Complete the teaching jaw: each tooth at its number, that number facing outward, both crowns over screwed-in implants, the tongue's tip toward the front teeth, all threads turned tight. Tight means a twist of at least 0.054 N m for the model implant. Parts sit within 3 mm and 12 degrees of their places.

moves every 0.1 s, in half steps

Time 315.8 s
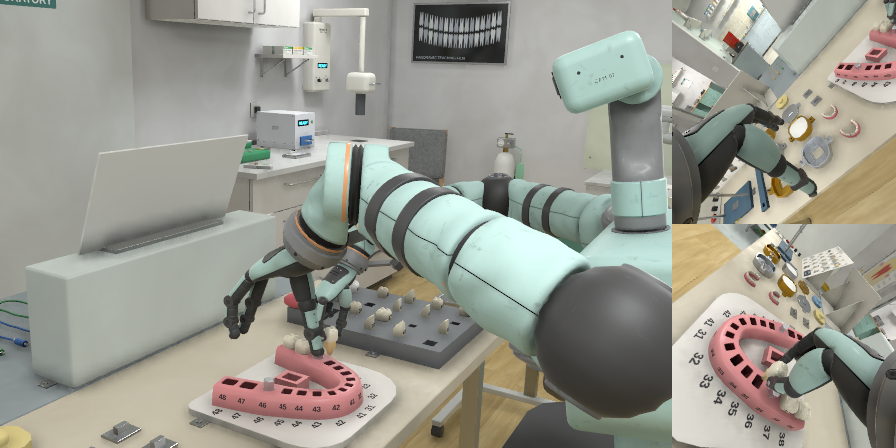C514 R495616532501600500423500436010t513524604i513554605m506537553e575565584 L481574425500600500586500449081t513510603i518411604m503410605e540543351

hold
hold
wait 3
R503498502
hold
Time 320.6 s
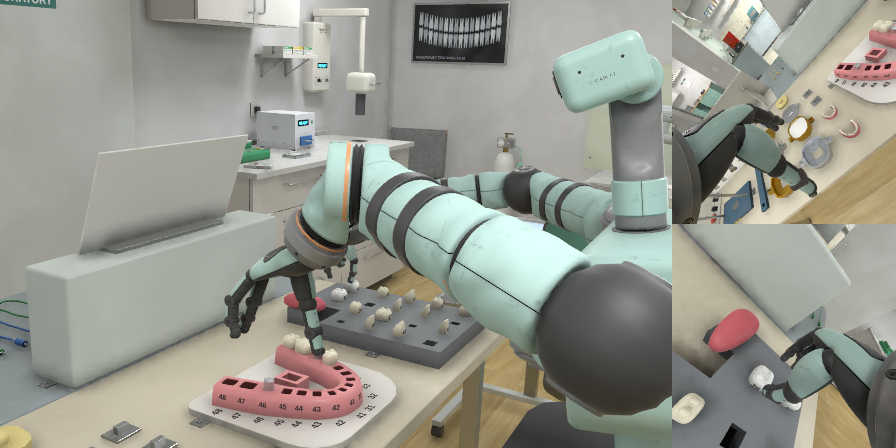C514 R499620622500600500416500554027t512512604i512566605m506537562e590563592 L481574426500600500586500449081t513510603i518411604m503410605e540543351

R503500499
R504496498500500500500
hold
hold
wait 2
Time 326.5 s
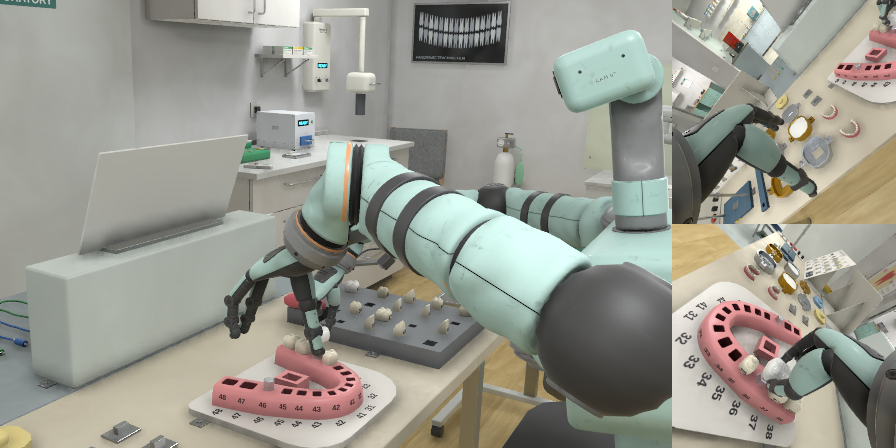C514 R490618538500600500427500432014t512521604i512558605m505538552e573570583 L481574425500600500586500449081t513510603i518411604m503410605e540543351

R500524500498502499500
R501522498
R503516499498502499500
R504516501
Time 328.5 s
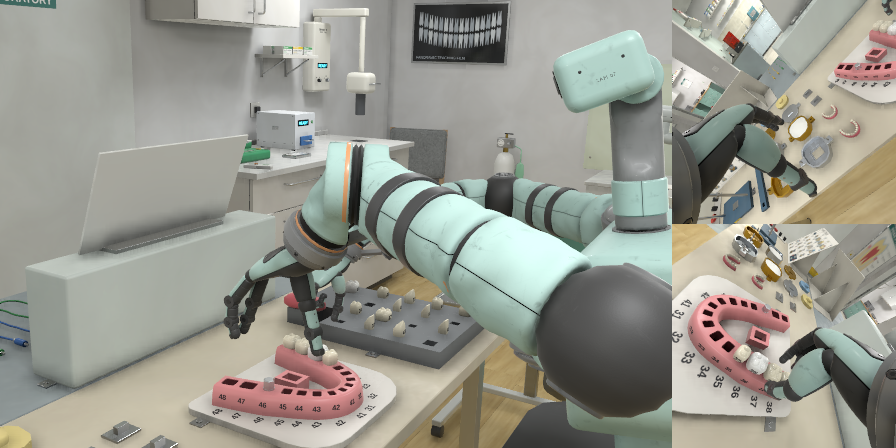C514 R492614546501600499415500448020t513517604i513563606m505537562e578565586 L481574425500600500586500449081t513510603i518411604m503410605e540543351

R519482565500536500500
R519488565500536500500
R519492565502536501500
R521494566502536501500
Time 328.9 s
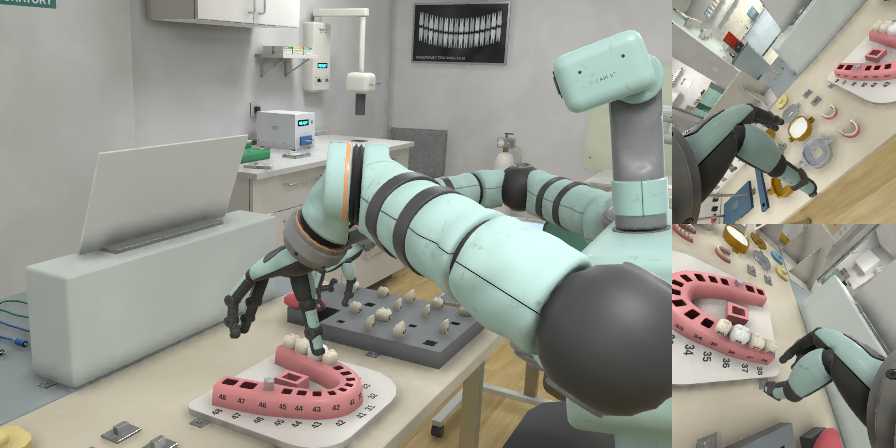C514 R496612561500600499404500474021t513516604i513562605m505537562e587561590 L481574426500600500586500449081t513510603i518411604m503410605e540543351

R521496566501536498500
R521498566501536498500
R521498566502536501500
R519498565502536501500e523484505
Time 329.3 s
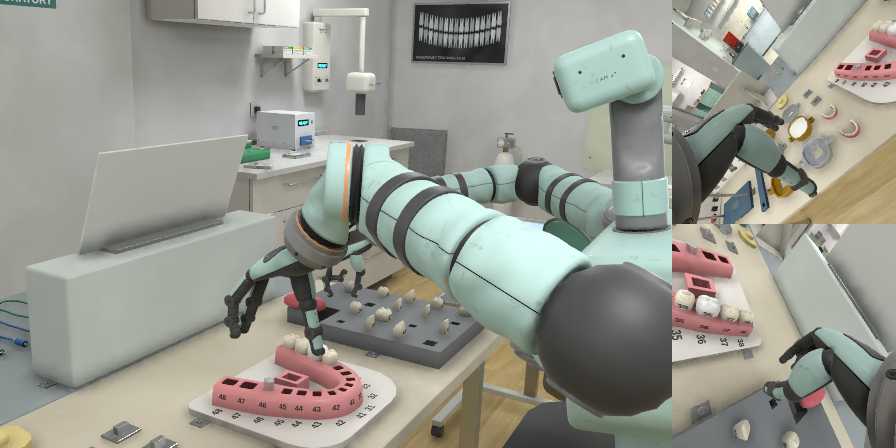C514 R500612576500600499400500501021t513516604i513562605m505537562e595559593 L481574426500600500586500449081t513510603i518411604m503410605e540543351

R520498564500536500500
R520496564500536500500
R519500565503536499500
R519504565503536499500
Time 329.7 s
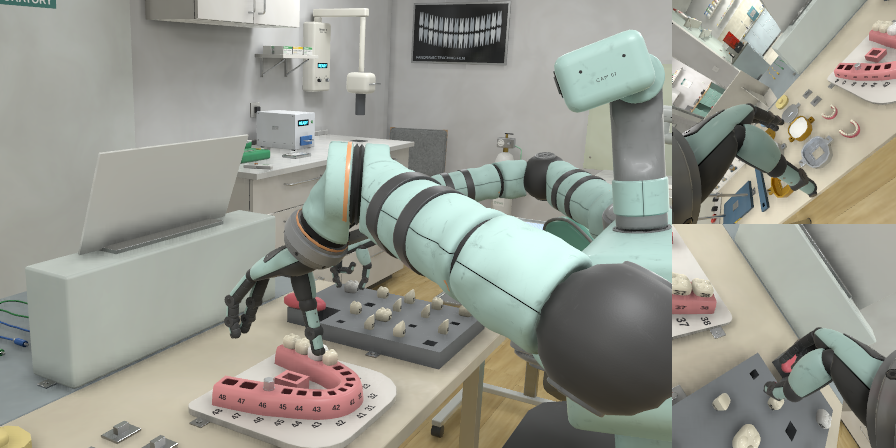C514 R504612590500600499404500529021t513516604i513562605m505537562e599556594 L481574426500600500586500449081t513510603i518411604m503410605e540543351

R519512563502536501500
R519522558502536501500
R515528543500528500500
R508532524500518500500
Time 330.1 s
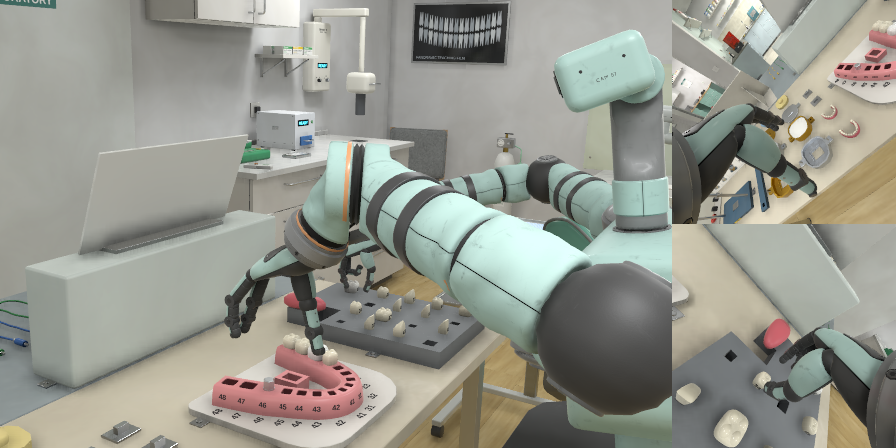C514 R508618601500600499414500550021t513516604i513562605m505537562e601558595 L481574426500600500586500449081t513510603i518411604m503410605e540543351

R505522510503510499500
hold
hold
R501496498500500500500
hold
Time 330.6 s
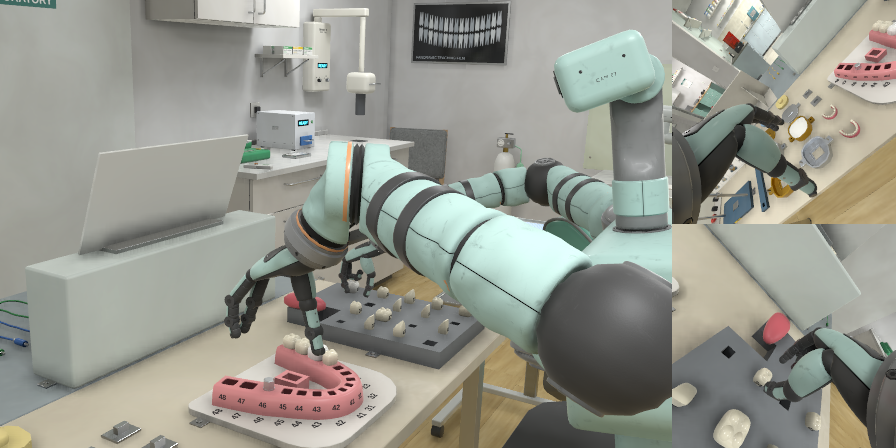C514 R508620602500600500415500553021t513516604i513562605m505537562e601559595 L481574426500600500586500449081t513510603i518411604m503410605e540543351

R503498499
R503510499
R501524498
R501528498
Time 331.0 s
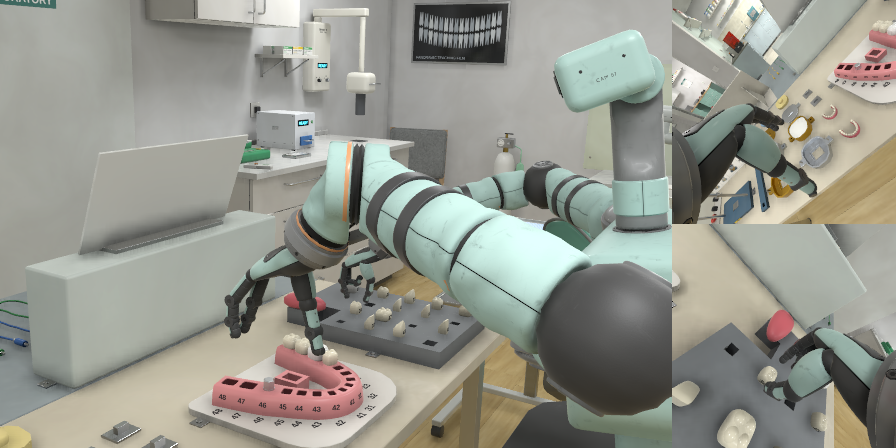C514 R508624602500600500415500553021t513516604i513562605m505537562e600560595 L481574426500600500586500449081t513510603i518411604m503410605e540543351

R503526499t500501500i500499500
R503522499t500507500i500495500
R501514498t500509500
R503508499t500504500i500495500
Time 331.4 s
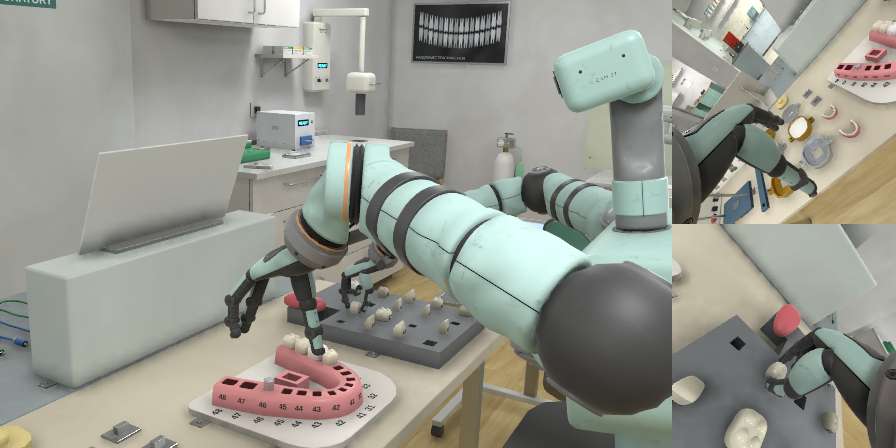C514 R508629602500600500415500553013t513522604i513558605m505537562e599563595 L481574426500600500586500449081t513510603i518411604m503410605e540543351

R503504499t500503500i500495500
Rt500503500i500495500
Rt500504499i500495499
Rt501510497i502491497m500500497
Rt501514496i502487495
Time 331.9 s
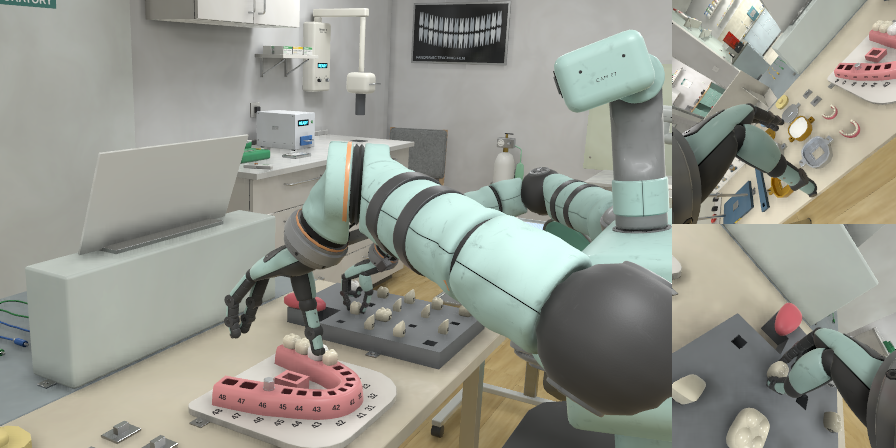C514 R508629602500600500415500553009t513524604i513555605m505537562e599564595 L481574426500600500586500449081t513510603i518411604m503410605e540543351

hold
Rt501514496i502487496m500500497
hold
R501496498m500500497
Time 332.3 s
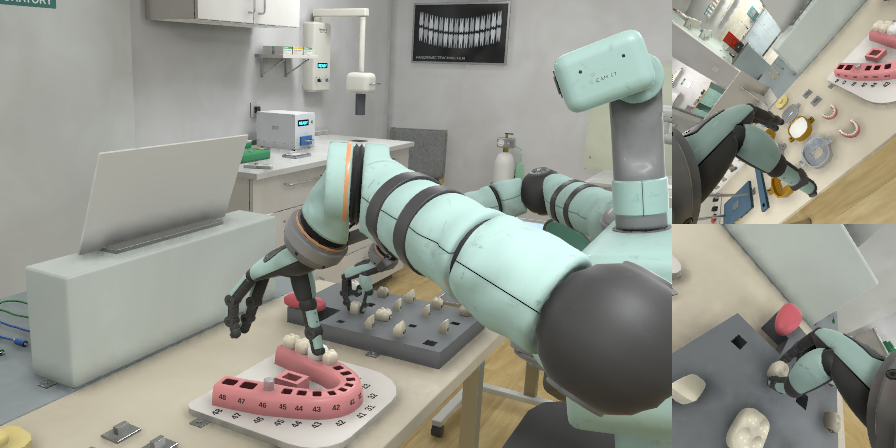C514 R508629602500600500415500553008t513525604i514554605m505537558e599564595 L481574426500600500586500449081t513510603i518411604m503410605e540543351

Rm500500497
hold
hold
R504472498t502513496m500500498
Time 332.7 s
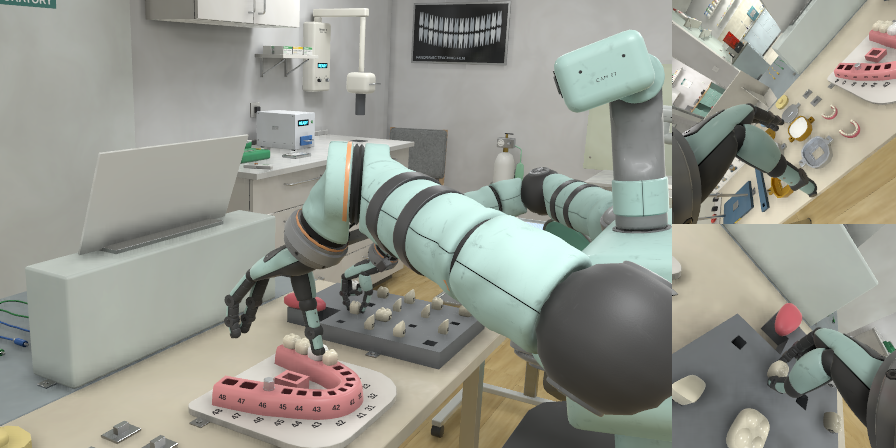C514 R508629602500600500415500553008t512525604i514554605m505537555e599564595 L481574426500600500586500449081t513510603i518411604m503410605e540543351

R502446497
R500430488500492500500
R500424478500484500500e507462497
R499434458500476500500
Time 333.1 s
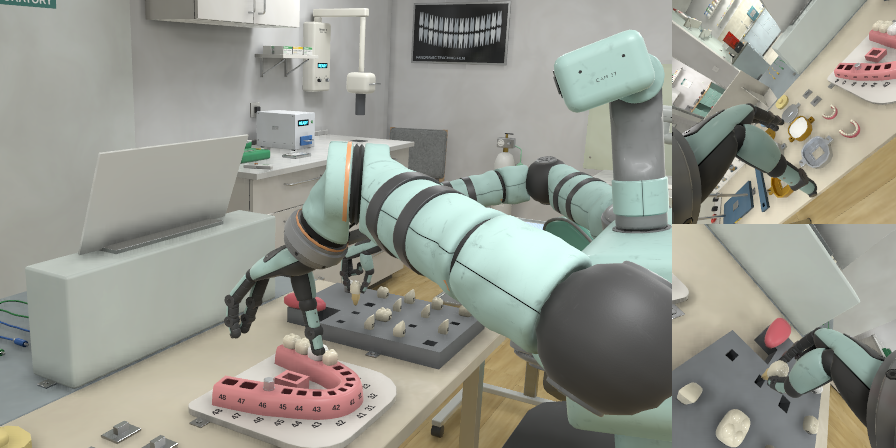C514 R507616600500600500412500548008t513525604i514554605m506537554e601557594 L481574426500600500586500449081t513510603i518411604m503410605e540543351

R496448437500468500500
R492464425498464499500
R492476418498462499500
R491484415500462500500
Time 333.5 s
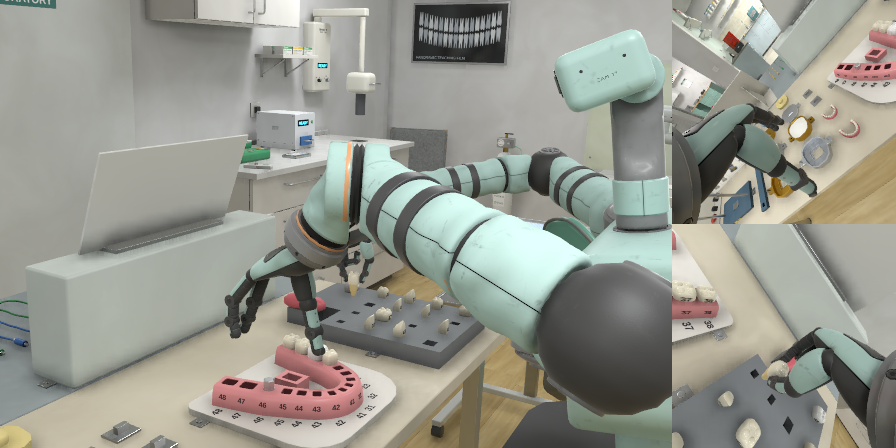C514 R506608584500600501403500523008t513525604i514554605m506537554e601554594 L481574426500600500586500449081t513510603i518411604m503410605e540543351

R493490416499464502500
R493494416497464501500
R492496414498462499500
R491496415500462500500t503513496i501487496m500501499
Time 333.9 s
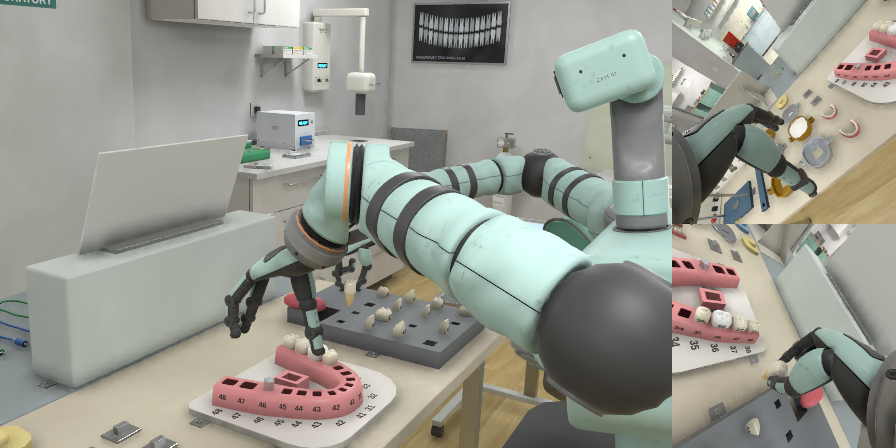C514 R503607565500600500400500495008t513525604i514554605m506537554e595554593 L481574426500600500586500449081t513510603i518411604m503410605e540543351

R493498416500464500500
R493498416498464499500
R493498416497464501500e456506483
R493500416499464502500e459504483
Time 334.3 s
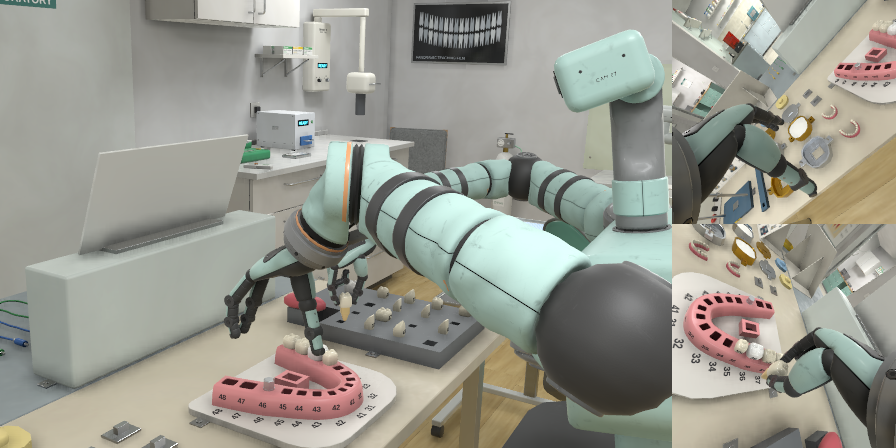C514 R501607546500600500406500467009t514525604i513554605m506538553e587556590 L481574426500600500586500449081t513510603i518411604m503410605e540543351

R494504417500464500500
R494516425500466500500
R495532439497472501500
R497538460497484501500
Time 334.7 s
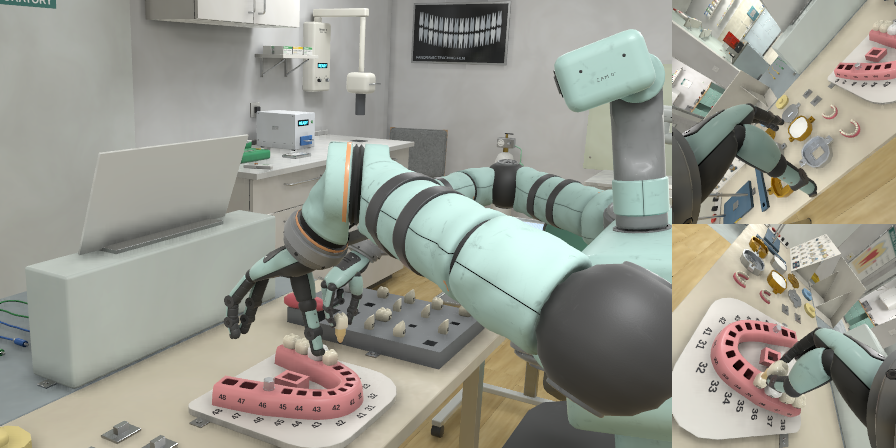C514 R499611530500600500417500445009t514525604i513554605m506538553e578560585 L481574425500600500586500449081t513510603i518411604m503410605e540543351

R500536481
R503520495
hold
Rt500513496
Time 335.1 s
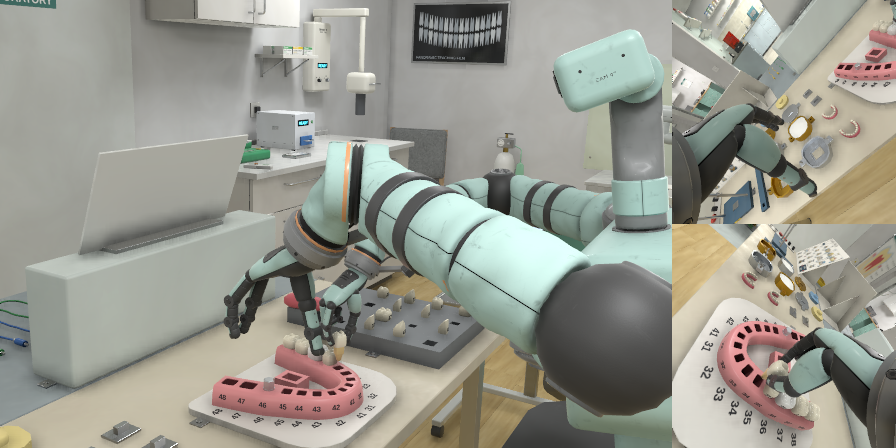C514 R499616527500600500418500443009t514525604i513554605m506538553e576563585 L481574425500600500586500449081t513510603i518411604m503410605e540543351

hold
hold
hold
R502498501
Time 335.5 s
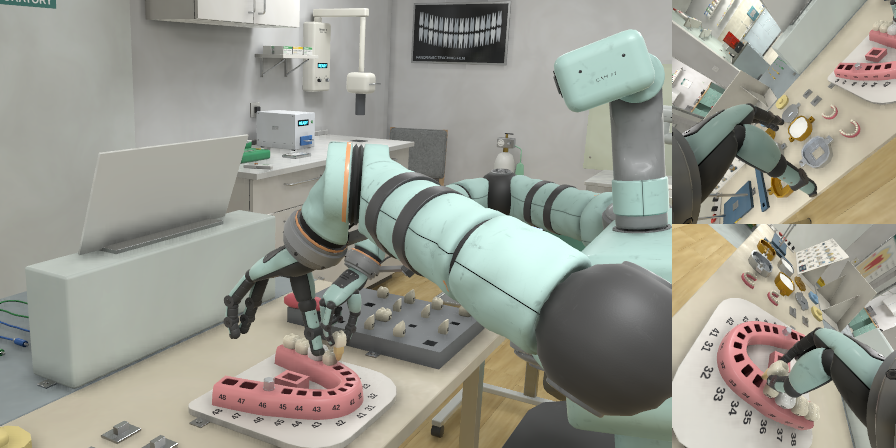C514 R499616528500600500418500443009t514525604i513554605m506538553e576563585 L481574425500600500586500449081t513510603i518411604m503410605e540543351

hold
R503498502
hold
hold
hold
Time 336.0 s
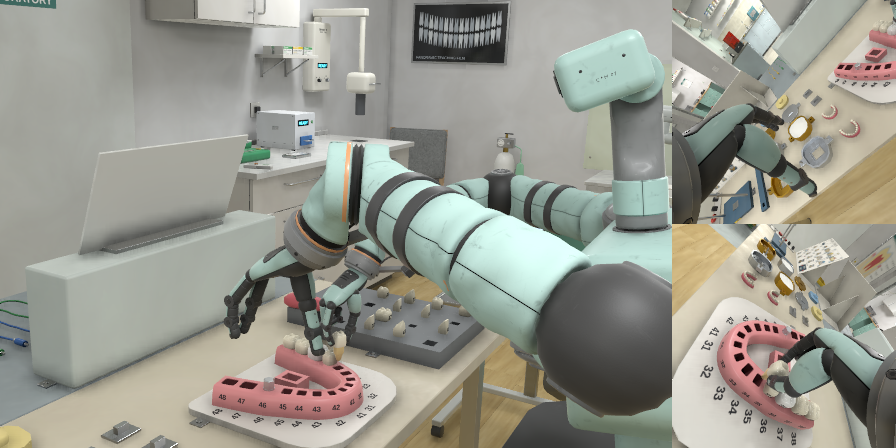C514 R499617528500600500418500443009t514525604i513554605m506538553e576563585 L481574425500600500586500449081t513510603i518411604m503410605e540543351

R502510501503500499500
R502526501
R502530501504500501500
R503528499
